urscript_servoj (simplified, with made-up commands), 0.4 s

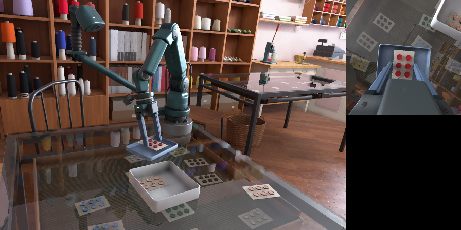R joints 59 21 123 30 38 -108, 149 -173 34, 28 14 -95, 43 -90 0, 59. Camera 936 -536 426, -83 46 -32, 46 88 8
servoj([1.0246, 0.3613, 2.1518, 0.5275, 0.6682, -1.8901])
rq_move(66)

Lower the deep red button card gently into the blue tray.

servoj([1.0323, 0.4143, 2.1646, 0.5826, 0.6087, -1.9649])
rq_move(76)
